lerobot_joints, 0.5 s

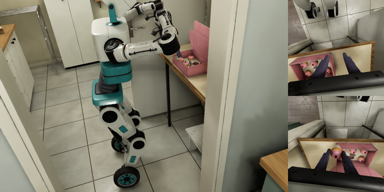R joints 106 35 -82 119 90 -97 84, 429 -108 1051, 34 0 -94, 0 100 0, 43. L joints 97 46 -75 119 96 -103 80, 404 173 1029, 14 -1 -99, -10 99 -2, 55. Torso joints 346. Base. Camera 60 -1441 1679, 8 83 -56, 98 -16 -9
{"right_j1.pos": 105.6, "right_j2.pos": 34.9, "right_j3.pos": -82.0, "right_j4.pos": 119.5, "right_j5.pos": 89.5, "right_j6.pos": -96.6, "right_j7.pos": 84.2, "right_grip.pos": 34, "left_j1.pos": 96.6, "left_j2.pos": 45.6, "left_j3.pos": -74.7, "left_j4.pos": 119.0, "left_j5.pos": 96.2, "left_j6.pos": -102.6, "left_j7.pos": 79.7, "left_grip.pos": 43, "t1.pos": 346.4, "forward.pos": 0.0, "left.pos": 0.0, "turn_left.pos": 0.0}

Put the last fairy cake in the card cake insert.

{"right_j1.pos": 105.6, "right_j2.pos": 35.3, "right_j3.pos": -81.9, "right_j4.pos": 119.9, "right_j5.pos": 89.5, "right_j6.pos": -96.6, "right_j7.pos": 84.2, "right_grip.pos": 33, "left_j1.pos": 96.7, "left_j2.pos": 45.3, "left_j3.pos": -74.8, "left_j4.pos": 119.1, "left_j5.pos": 96.2, "left_j6.pos": -102.7, "left_j7.pos": 80.1, "left_grip.pos": 43, "t1.pos": 346.4, "forward.pos": 19.7, "left.pos": 1.4, "turn_left.pos": 7.3}
